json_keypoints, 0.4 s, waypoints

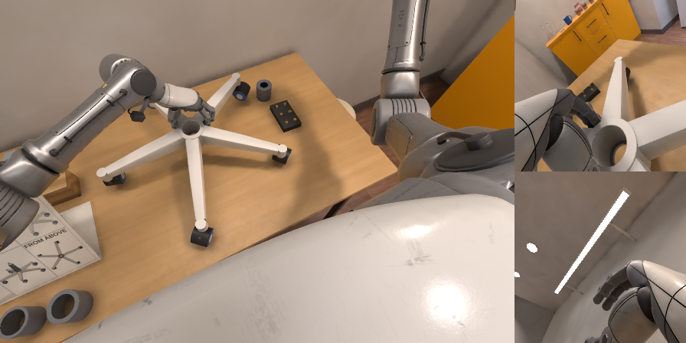R 586 -362 554, -1 100 0, 17 0 99, 46, tips 14 20 134, 26 82 135, 7 82 135, -11 44 71. L 614 -65 145, 4 0 -100, 15 99 1, 68, tips 11 -4 134, 24 -84 135, 10 -93 136, -11 -46 60. Base. Camera 117 -31 732, 42 -20 -88, -44 -90 0
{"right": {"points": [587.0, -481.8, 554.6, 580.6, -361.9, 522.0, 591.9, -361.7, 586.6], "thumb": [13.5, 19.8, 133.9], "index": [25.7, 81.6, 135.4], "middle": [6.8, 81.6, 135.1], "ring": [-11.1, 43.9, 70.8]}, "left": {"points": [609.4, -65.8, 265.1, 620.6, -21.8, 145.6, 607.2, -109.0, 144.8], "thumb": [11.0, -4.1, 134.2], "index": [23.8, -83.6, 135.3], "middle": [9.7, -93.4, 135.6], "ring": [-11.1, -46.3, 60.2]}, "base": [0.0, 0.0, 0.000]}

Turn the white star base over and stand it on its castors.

{"right": {"points": [587.4, -481.7, 554.2, 580.7, -361.8, 522.3, 591.9, -361.7, 585.9], "thumb": [13.6, 21.1, 133.8], "index": [25.7, 81.0, 135.4], "middle": [6.8, 81.4, 135.0], "ring": [-11.1, 43.9, 70.9]}, "left": {"points": [606.7, -64.7, 245.1, 617.7, -28.2, 125.5, 606.5, -100.9, 124.9], "thumb": [15.4, -62.7, 120.2], "index": [23.6, -58.9, 129.1], "middle": [5.8, -64.6, 128.2], "ring": [-11.1, -45.2, 61.3]}, "base": [-0.1, -0.3, -0.001]}
